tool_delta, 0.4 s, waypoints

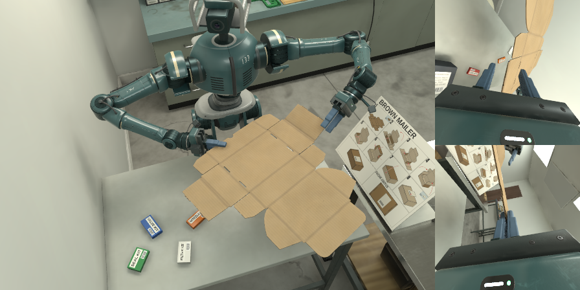R -51 951 811, 95 -10 -29, -7 -99 8, 3. L 322 909 839, -62 59 -52, -47 -81 -35, 51. Base. Camera 1284, -6 76 65, 100 8 0

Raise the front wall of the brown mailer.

R500500500499500500497 L565495503469490504508 B500500500
